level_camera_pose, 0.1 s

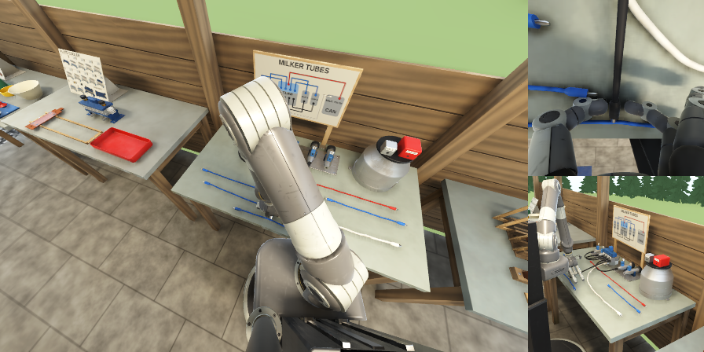R 48 855 348, 12 99 7, 94 -9 -32, 25, tips 0 -25 158, 30 122 159, 0 23 160, -30 123 158. Base. Head 2 56. Camera 863, 0 83 56, 100 0 0
R512714337512599507594491468025t500500500i500500500m500500500r500500500 B500500500 E500500

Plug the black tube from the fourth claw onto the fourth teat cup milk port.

R512714337511599507594492468025i500504496r500502499
